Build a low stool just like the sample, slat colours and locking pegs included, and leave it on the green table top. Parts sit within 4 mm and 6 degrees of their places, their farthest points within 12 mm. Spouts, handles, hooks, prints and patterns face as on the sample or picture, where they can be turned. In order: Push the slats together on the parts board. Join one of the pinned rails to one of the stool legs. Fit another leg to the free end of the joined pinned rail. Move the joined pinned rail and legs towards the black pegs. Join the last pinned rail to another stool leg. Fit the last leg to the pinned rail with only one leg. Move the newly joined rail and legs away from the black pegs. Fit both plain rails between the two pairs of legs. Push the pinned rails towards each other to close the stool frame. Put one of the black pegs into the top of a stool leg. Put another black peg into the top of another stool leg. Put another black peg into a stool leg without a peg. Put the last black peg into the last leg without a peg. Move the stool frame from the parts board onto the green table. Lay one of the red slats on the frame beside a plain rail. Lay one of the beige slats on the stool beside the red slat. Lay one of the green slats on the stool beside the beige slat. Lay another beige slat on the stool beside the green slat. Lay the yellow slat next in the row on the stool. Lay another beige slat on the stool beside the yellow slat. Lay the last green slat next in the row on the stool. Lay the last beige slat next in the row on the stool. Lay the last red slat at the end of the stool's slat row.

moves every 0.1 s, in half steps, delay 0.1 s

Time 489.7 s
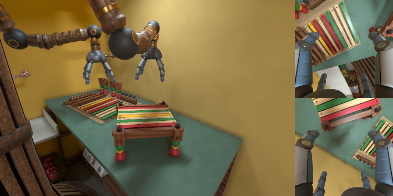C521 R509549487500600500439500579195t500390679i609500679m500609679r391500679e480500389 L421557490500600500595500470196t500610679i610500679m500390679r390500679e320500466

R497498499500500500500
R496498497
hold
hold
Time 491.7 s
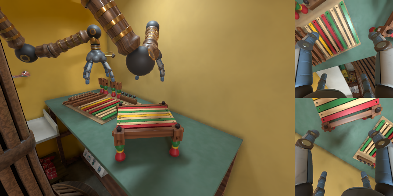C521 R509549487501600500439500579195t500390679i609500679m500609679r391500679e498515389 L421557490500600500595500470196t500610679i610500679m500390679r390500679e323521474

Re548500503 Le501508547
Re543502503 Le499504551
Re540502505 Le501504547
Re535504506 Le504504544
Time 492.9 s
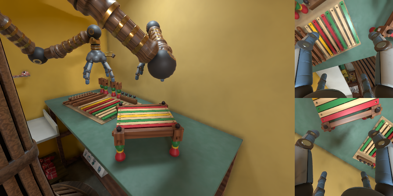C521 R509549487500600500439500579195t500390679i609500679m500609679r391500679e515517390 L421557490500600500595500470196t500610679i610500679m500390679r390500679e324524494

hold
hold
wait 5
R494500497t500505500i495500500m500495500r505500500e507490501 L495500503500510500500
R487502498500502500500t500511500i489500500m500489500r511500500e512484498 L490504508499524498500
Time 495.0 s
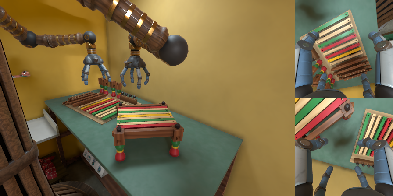C521 R480565486501600500468500595124t500424679i567500679m500567679r433500679e525504393 L409566510507600495459498409196t500610679i610500679m500390679r390500679e298497513

R445526496500514500500t500510500i488500500m500488500r512500500 L476510532505582493500e476468511
R454522496501514502500t500511500i487500500m500487500r513500500 L476512532504582491500e476476506
R462516498501512502500t500512500i494500500m500494500r506500500 L478512531504576491500e478490501
R471512498500508500500t500512500i494500500m500494500r506500500 L481510527505566493500
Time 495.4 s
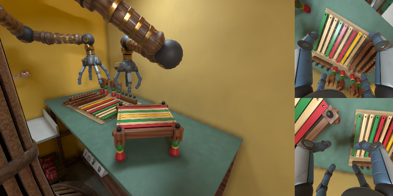C521 R469571485500600500479500598096t500437679i552500679m500552679r448500679e520510395 L404569517510599493413505452196t500610679i610500679m500390679r390500679e293492515

R478508498500504500500t500513500 L486506519504548495500
R487504498500504500500t500508498i486500496m500486496r514500496 L490504510503528496500
R494502497t500502500i499500500m500499500r501500500 L495502503503512496500
Rt500502500
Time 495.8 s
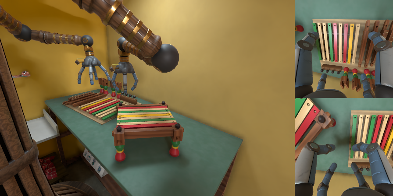C521 R466573485500600500483500599073t500451678i543500678m500543678r457500678e518512396 L402570521511599492402510482196t500610679i610500679m500390679r390500679e290490515

L498498497500500500500
Ri502500500m500502500r498500500
hold
R499506498e500506504 L497506499e505504502
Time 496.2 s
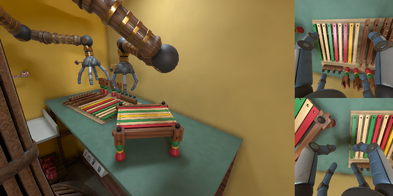C521 R466573485500600500483500599076t500452679i548500679m500548679r452500679e518512396 L402570521512599492402510483196t500610679i610500679m500390679r390500679e290490515

R497518499e500518504 L497518499e505518502
R497530499e498532505 L499530498e505532502
R499540498e497540504 L499540498e504542500
R499550498e497544502 L497550499e505548497
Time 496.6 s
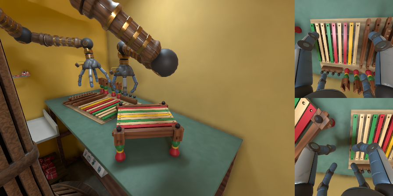C521 R466580485500600500483500599076t500452679i548500679m500548679r452500679e518519396 L402577521512599492402510483196t500610679i610500679m500390679r390500679e291497515

R499546498e497542504 L497546499e504544500
R499538498e500540504 L499538498e504540500
R499534498e500538504 L498536497e504540500
R496536497e500538504 L496538497e504540500
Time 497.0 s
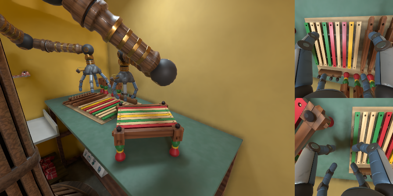C521 R466590485500600500483500599076t500452679i548500679m500548679r452500679e518528396 L402587521512599492402510483196t500610679i610500679m500390679r390500679e291506515

R496538497e498540505 L497538499e503540501
R499538498e498540505 L497538499e505540502
R499536498e500538504 L499536498e505540502
R499536498e500538504 L499536498e505540502
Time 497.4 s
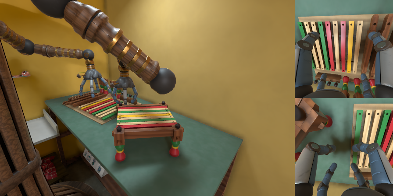C521 R466598485500600500483500599076t500452679i548500679m500548679r452500679e518537396 L402596521512599492402510483196t500610679i610500679m500390679r390500679e291515515

R499538498e498540505 L499538498e504540500
R497536499e498540505 L497538499e503540501
R497532499e501538506 L497534499e504538503
R499524498e502534508 L497524499e502532503
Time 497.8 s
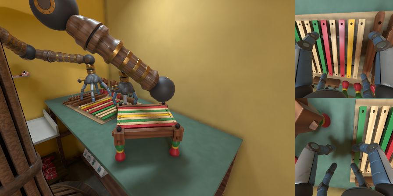C521 R466607485500600500483500599076t500452679i548500679m500548679r452500679e518545396 L402605521512599492402510483196t500610679i610500679m500390679r390500679e291524515

R499512498e501520506 L499510498e504518503
hold
hold
hold
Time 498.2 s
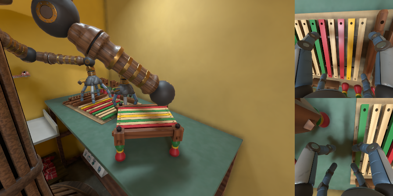C521 R466608485500600500483500599076t500452679i548500679m500548679r452500679e519548396 L402606521512599492402510483196t500610679i610500679m500390679r390500679e290526515

hold
R497508499 L497508499
R498516501 L497518499
R498524501 L496528500
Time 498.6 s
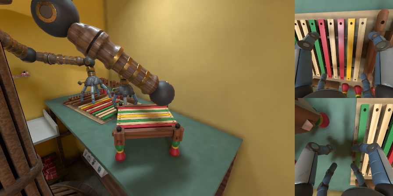C521 R465610485500600500483500599076t500452679i548500679m500548679r452500679e518549396 L402608521512599492402510483196t500610679i610500679m500390679r390500679e291527515

R500530500 L496532500
R499530498 L496528497
R499524498 L497522499
R499518498 L497520499
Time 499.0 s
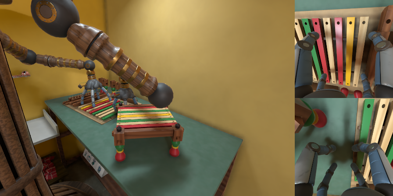C521 R466617486500600500483500599076t500452679i548500679m500548679r452500679e517551395 L401614522512599492402510483196t500610679i610500679m500390679r390500679e291530513

R497514499 L499516498
R497508499 L499508498501500502500
hold
hold
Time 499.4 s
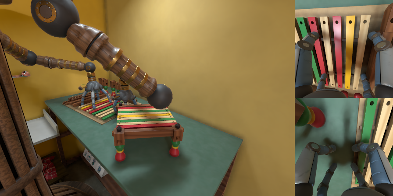C521 R466619486500600500483500599076t500452679i548500679m500548679r452500679e516551395 L401617522511599492402509483196t500610679i610500679m500390679r390500679e291531513

hold
hold
L496498497
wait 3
R492500502 L507498492
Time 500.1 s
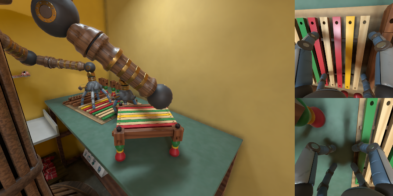C521 R466619486500600500483500599076t500452679i548500679m500548679r452500679e516551395 L401617521511599492402509483196t500610679i610500679m500390679r390500679e291531513

R485500506 L516498487
R481498511 L519500485e521500504
R479498512 L521500484e521500504
R479498512 L522498481e523502503
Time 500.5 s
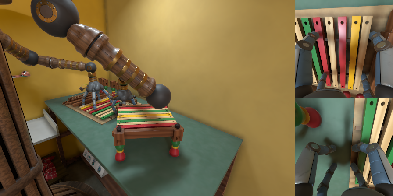C521 R462619488500600500483500599076t500452679i548500679m500548679r452500679e515552398 L405617518511599492402509483196t500610679i610500679m500390679r390500679e295531513

R481498511 L522498481e522504502
R479500512 L524498482e523506501
R479500512 L523498483e522506502
R481500511 L519500485e519504501
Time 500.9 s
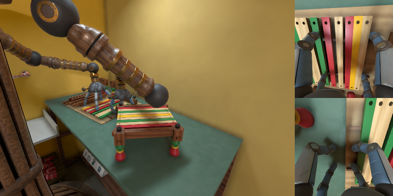C521 R458619491500600500483500599076t500452679i547499678m500548678r452500679e513553402 L411617515511599492402509483196t500610679i610500679m500390679r390500679e300532514

R483500510i502501501 L516498487e514502501
R486500508m501501501 L512498489e512502500
R488498507 L510500490e512504500
R490500503 Le507502501
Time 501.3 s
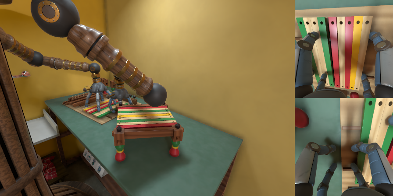C521 R455619493500600500483500599076t500452679i548499679m500548679r452500679e511554406 L414617512511599492402509483196t500610679i610500679m500390679r390500679e303533514

R496500500500500500500i502502500m501501500 L501498497
L499498498499500498500
Lr501499500
Rm500501500 L496498500i497500500m500503500
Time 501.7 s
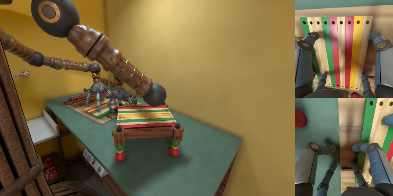C521 R455619493500600500483500599076t500452679i548500679m500548679r452500679e511554406 L414617512511599492402510482196t500610679i610500679m500390679r390500679e303533514

R505498493i502501501 L491498505i491500500m500509500
R512494489 L486494508i488500500m500512500
R510484492i500499500 L490484506i489500500m500511500
R501470497i499499499 L494470501i489500500m500511500
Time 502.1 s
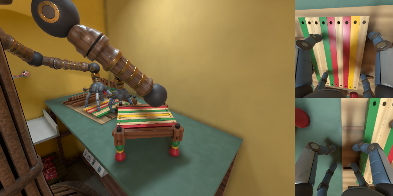C521 R457618492500600500483500599077t500452679i550501680m500549679r452500679e512553404 L412615514511599492402510483187t500610679i597500679m500403679r391500679e301532514

R497448504500498500500m500499500 L494450501500496500500i489500500m500511500
R495432512500496500500i499500500e512472534 L482438505501488502500i489500500m500511500e486472512
R489432543500490500500e507462565 L452450520498464505500i489500500m500511500e463480503
R483440576500482500500e494456592 L421472535496440509500i489500500m500511500e438498487
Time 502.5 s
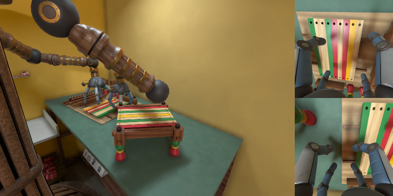C521 R456605496500600500479500598076t500452679i549500679m500548679r452500679e514548411 L408604516511599493405508469174t500610679i584500679m500416679r391500679e296528515

R477446598500478500500e486452606 L401488544496428509500i489500500m500511500e425510476
R476452605500476500500e478448608 L396496547496424509500i488500500m500512500e424514471
R477454607502476499500e473446604 L396500544499424510500i488500500m500512500e430514468
R479452606502476499500e469444600 L400500542499424510500i488500500m500512500e433514466
